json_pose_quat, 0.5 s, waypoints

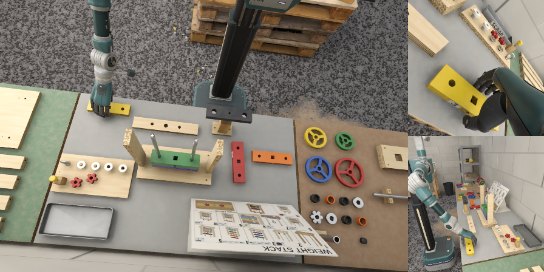R 365 -567 20, 0 -16 -99, 100 -1 1, 58, tips 15 10 124, 21 84 126, 4 83 125, -12 84 122, -27 86 110. Base. Camera 791 -202 933, -35 7 -93, -8 99 10
{"arm": {"position": [0.365, -0.567, 0.020], "rotation": [0.058, 0.708, 0.702, -0.054], "gripper": 0.058, "thumb": [0.015, 0.010, 0.124], "index": [0.021, 0.084, 0.126], "middle": [0.004, 0.083, 0.125], "ring": [-0.012, 0.084, 0.122], "little": [-0.027, 0.086, 0.110]}, "base": [0.000, 0.000, 0.000]}

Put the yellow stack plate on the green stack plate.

{"arm": {"position": [0.365, -0.567, 0.015], "rotation": [0.057, 0.708, 0.702, -0.054], "gripper": 0.050, "thumb": [0.015, 0.016, 0.124], "index": [0.021, 0.078, 0.126], "middle": [0.004, 0.078, 0.125], "ring": [-0.012, 0.078, 0.121], "little": [-0.027, 0.082, 0.110]}}
